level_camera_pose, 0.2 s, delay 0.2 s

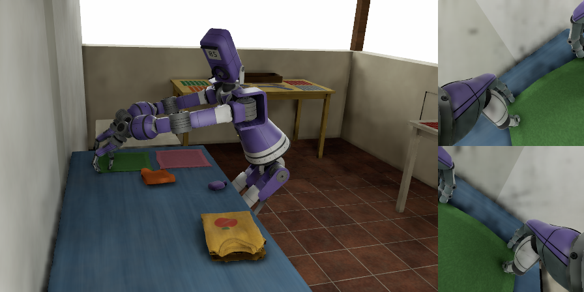R -575 743 1960, -1 100 -1, -96 -2 -27, 31, tips 15 24 124, 21 70 125, 4 70 125, -13 71 121. L -523 743 1763, -1 100 -1, 96 2 27, 31, tips 15 -24 124, 21 -70 126, 4 -70 125, -13 -70 122. Base. Camera 1560, 1 32 95, 100 -5 0
R356686740499600499404498473031t500500500i500500500m500500500r500500500 L369686691499600499596502527031t500500500i500500500m500500500r500500500 B500500500

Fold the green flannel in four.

R356687740499600500404499473031t501500501i500500501m500501501 L369687691499600499596501527031t500501501i500500499m501500500
